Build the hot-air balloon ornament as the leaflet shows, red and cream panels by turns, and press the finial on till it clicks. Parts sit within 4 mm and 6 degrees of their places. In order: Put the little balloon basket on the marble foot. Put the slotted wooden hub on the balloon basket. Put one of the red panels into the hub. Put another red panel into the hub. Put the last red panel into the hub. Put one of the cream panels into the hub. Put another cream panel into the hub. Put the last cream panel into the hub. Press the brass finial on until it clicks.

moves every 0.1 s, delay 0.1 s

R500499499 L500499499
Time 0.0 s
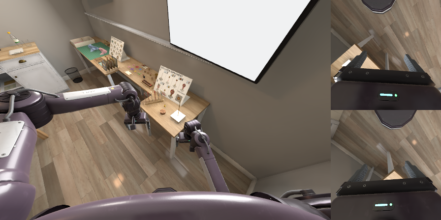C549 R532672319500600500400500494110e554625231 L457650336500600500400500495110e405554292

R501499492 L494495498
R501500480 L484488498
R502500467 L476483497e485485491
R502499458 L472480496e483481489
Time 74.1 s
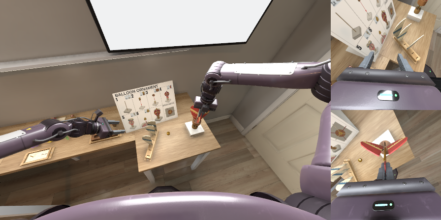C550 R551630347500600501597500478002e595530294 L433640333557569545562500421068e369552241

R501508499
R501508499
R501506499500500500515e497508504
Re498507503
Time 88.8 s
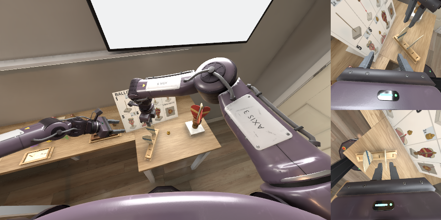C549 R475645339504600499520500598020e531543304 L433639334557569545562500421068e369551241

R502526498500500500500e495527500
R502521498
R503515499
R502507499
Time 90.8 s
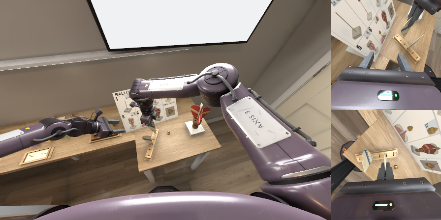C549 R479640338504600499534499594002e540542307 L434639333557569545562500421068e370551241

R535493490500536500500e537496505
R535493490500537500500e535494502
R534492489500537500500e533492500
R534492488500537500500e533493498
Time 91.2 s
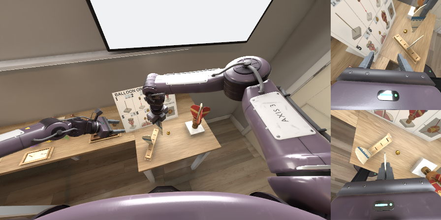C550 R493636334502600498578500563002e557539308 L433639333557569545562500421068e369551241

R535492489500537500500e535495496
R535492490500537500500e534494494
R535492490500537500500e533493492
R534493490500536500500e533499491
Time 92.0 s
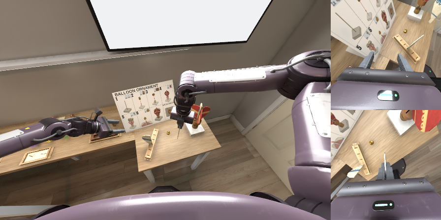C549 R523630327499600499590500456002e588534299 L433639333557569545562500421068e369551241

R535492504500536500500e524495485
R535493506500536500500e520493485
R534492507500537500500e521499485
R535492507500537500500e519503486
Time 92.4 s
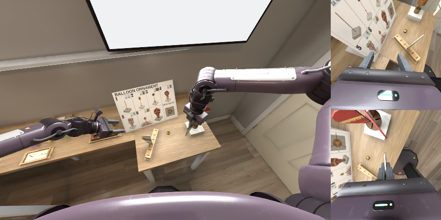C549 R537627329498600499552501415002e599533292 L433639333557569545562500421068e369551241

R535493507500536500500e519502485
R535493507500536499500e514495486
R535492507500537499500e511493487
R534492507500537500500
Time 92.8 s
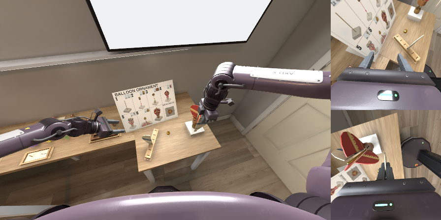C549 R553624333498600500498500400002e607531285 L433639333557569545562500421068e369551241

R534492507500536500500
R533493508500535500500
R522497513500531500500
R509501519499525499500
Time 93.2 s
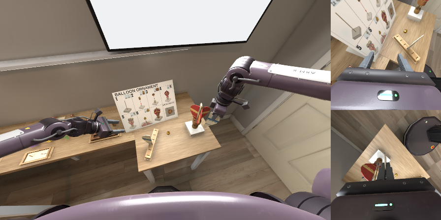C549 R567621337498600501446500416002e612534280 L433639334557569545562500421068e369551241

R492505524499514499500
R480508525500505500500e474499526
R481507518
R488503510
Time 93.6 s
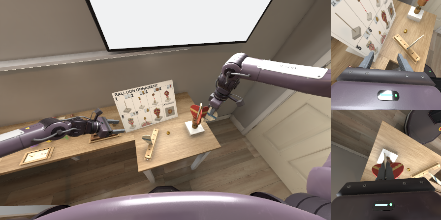C550 R564623346499600500432499427002e605534288 L433639334557569545562500421068e369551241

R495501504
R498500502501500500500
hold
R500500500
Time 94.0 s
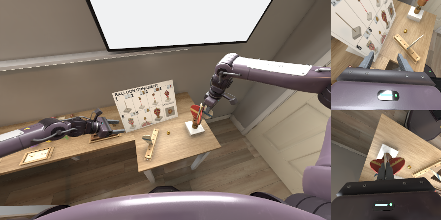C549 R560624350499600501432500427002e601534291 L433639333557569545562500421068e369551241

hold
hold
hold
hold
hold
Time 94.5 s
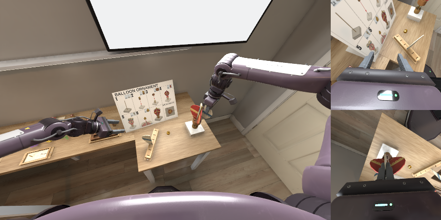C549 R560625350499600501432500427002e601534291 L433639333557569545562500421068e369551241

R498502498
R496504497500499500500
R497504497
R499503498
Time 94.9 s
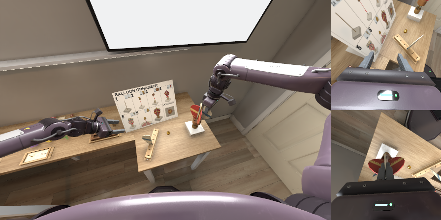C550 R559626350499600501432500426002e601535291 L433639333557569545562500421068e369551241

R500503499
R501503499
R501504499
R501504499
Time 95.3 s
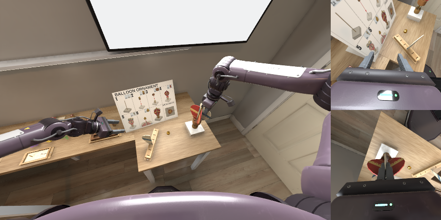C549 R559628350499600501432500426002e600535292 L433639333557569545562500421068e369551241

hold
hold
R500500498
hold
hold
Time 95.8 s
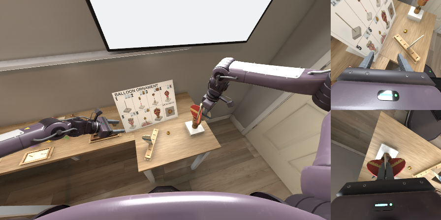C550 R559629350499600501432500426002e600536292 L433639333557569545562500421068e369551241

R501499499
R501501499
R501506499
R501508499
R500507499
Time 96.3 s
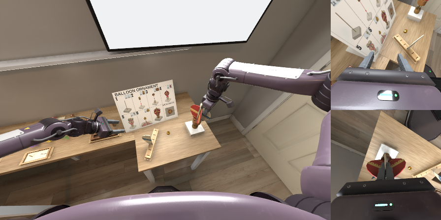C549 R559631350499600500432500426002e600537292 L433639333557569545562500421068e369551241

R500504499500500500515
hold
hold
hold
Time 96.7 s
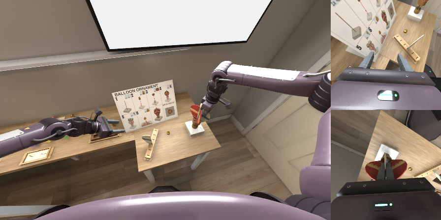C550 R559632350499600500432500426010e600537293 L433639333557569545562500421068e369551241

hold
hold
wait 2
R501487498
R502473497500500500503
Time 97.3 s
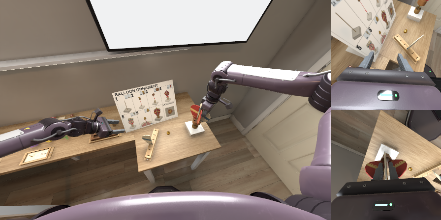C550 R559630349500600500432500426017e600537292 L433639333557569545562500421068e369551241

R500460496501497500500e499476494
R495456494500492500500e495469494
R484470492500480500500e490478500
R474491490500469500500e487490506
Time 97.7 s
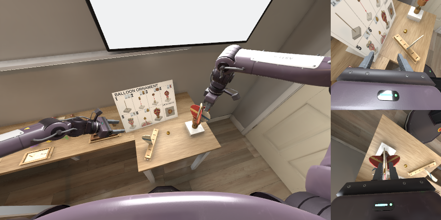C549 R557615348499600501440500420020e600528290 L433639333557569545562500421068e369551241

R469503490500464500500e484495510
R468506490500463500500
R468507489500464501500
R469507489500464501500
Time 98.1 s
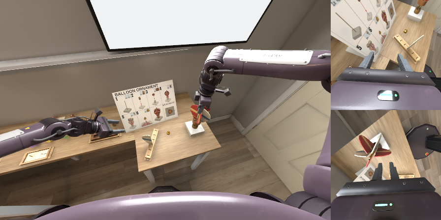C550 R541617343499600500497500400020e594524293 L433639333557569545562500421068e369551241

R469507489500464500500
R469507489500464500500
R469507489500464501500
R469508489500464501500
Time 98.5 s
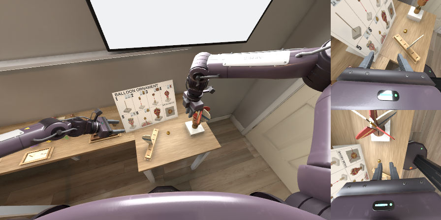C549 R527620339499600499551500414020e585524298 L433639333557569545562500421068e369551241

R469507489500464500500
R470507489500464500500
R469507489500464501500
R470507489500464501500e469496506
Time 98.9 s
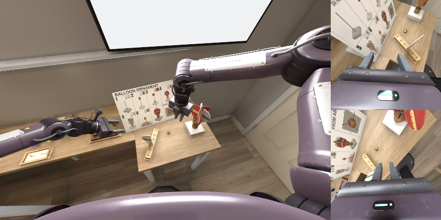C549 R513623334499600498589500454020e574523302 L433639333557569545562500421068e369551241

R470507489500464500500
R469507490500464500500
R469507489499464500500
R470507490500464500500
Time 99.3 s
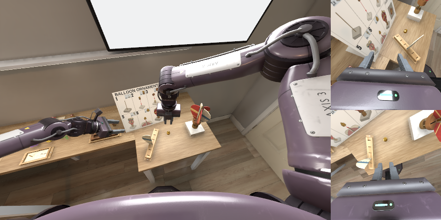C549 R501626331501600497600499501020e563521303 L433639333557569545562500421068e369551241

R470507490500464501500
R470506489500464501500e464498497
R470506489500464500500e462497495
R469507489500464500500e462500494
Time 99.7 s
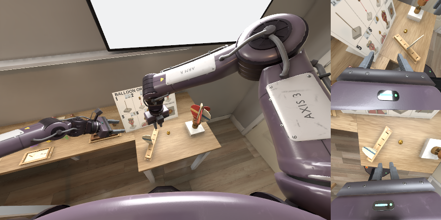C550 R485630326502600498580500560020e544520302 L433639333557569545562500421068e369551241

R470508490500464500500e467507495
R472508491500465500500e474514498
R479511493500469501500e481520502
R487514495500475501500e487520503
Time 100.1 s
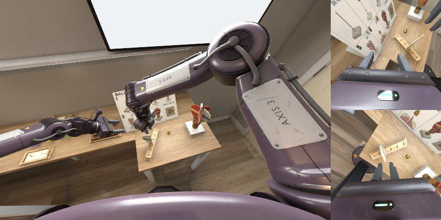C549 R473635322504600499539500592020e533525301 L434639334557569545562500421068e370551241

R494513497500483500500e492518503
R499509498500490500500e496514503
R501506498500494500500e498510502
R501504499500497500500e500509502
